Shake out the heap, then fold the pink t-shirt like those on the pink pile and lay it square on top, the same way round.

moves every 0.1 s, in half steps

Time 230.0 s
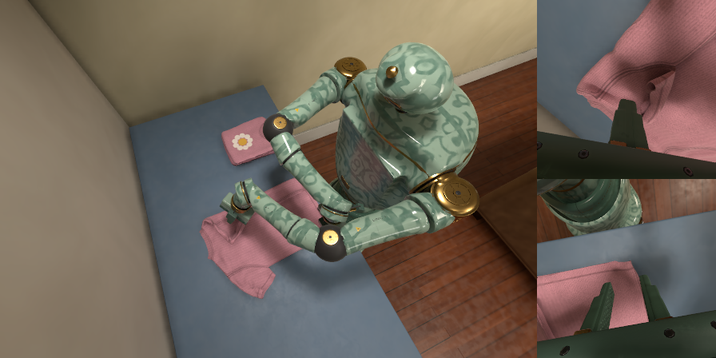C563 R555726318513599507544500410035e507653372 L461727325462592489580527447000e539662287

hold
hold
L502498500
hold
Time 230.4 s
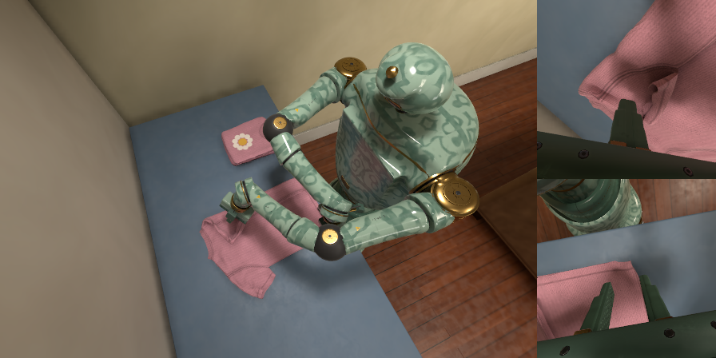C563 R555726318513599507544500410035e507653372 L461727326461591489580528447000e538662288

Le496482502
Le494466506
Le492458510
Le494460510
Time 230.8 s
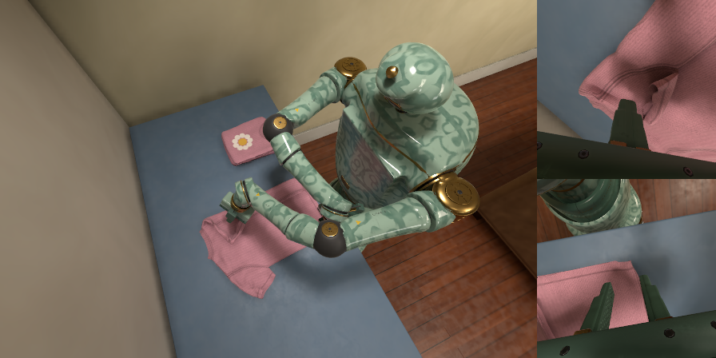C563 R555726318513599507544500410035e507653372 L461727326461591489580528447000e537657289

L500500504
L500504510e496490514
L502510514
L499512518
